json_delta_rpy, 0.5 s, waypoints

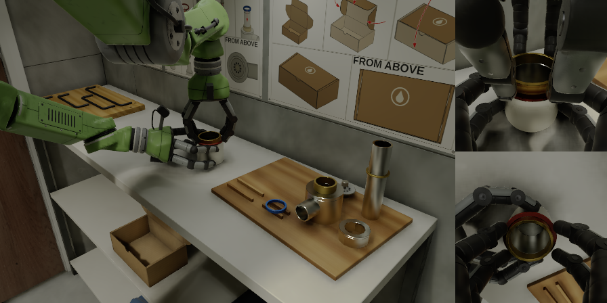R 586 -45 71, 0 2 -100, 59 -81 -2, 49, tips 18 -33 147, 18 32 147, -18 32 147, -18 -33 146. L 584 -41 32, 62 -74 -26, -77 -64 -1, 56, tips 19 37 146, 18 -36 146, -18 -36 146, -18 38 146. Base. Camera -93 -475 426, 78 44 -45, 48 -88 -3

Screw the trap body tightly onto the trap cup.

{"right": {"position": {"x": -15.3, "y": -43.9, "z": 28.8}, "rotation": {"roll": -0.5, "pitch": -0.1, "yaw": -7.2}, "grip": 0.42, "thumb": {"thumb_x": 0.1, "thumb_y": -1.7, "thumb_z": 0.0}, "index": {"index_x": 0.0, "index_y": 2.5, "index_z": 0.1}, "middle": {"middle_x": 0.0, "middle_y": 2.5, "middle_z": 0.1}, "ring": {"ring_x": 0.0, "ring_y": -1.9, "ring_z": 0.0}}, "left": {"position": {"x": 0.0, "y": 0.0, "z": 0.3}, "rotation": {"roll": -1.0, "pitch": -0.4, "yaw": 0.0}, "grip": 0.34, "thumb": {"thumb_x": -0.1, "thumb_y": -33.1, "thumb_z": -10.7}, "index": {"index_x": 0.0, "index_y": 46.7, "index_z": -19.6}, "middle": {"middle_x": 0.0, "middle_y": 47.7, "middle_z": -19.6}, "ring": {"ring_x": 0.0, "ring_y": -47.3, "ring_z": -17.9}}, "base": {"forward": -0.2, "left": 0.1, "turn_left": 0.0}}
